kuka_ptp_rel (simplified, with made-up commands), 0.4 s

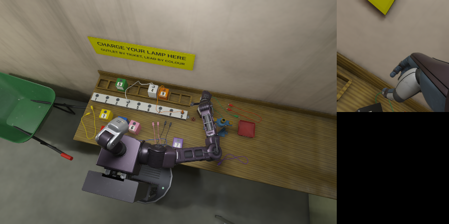R joints 33 66 -36 99 45 -45 38, 561 -349 223, 27 6 -96, 96 -8 26, 17, tips 13 19 104, 13 60 105, 6 37 62, -8 34 56, -18 33 50. Torso joints 814. Base. Camera -49 -262 1387, 36 9 -93, 22 -98 -1

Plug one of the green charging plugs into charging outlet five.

PTP_REL {A1 -0.14, A2 0.23, A3 -0.02, A4 -0.56, A5 0.67, A6 0.70, A7 -0.52}
GRIP(16.6)
SET_base({forward 0.0, left -18.0, turn_left 0.00})
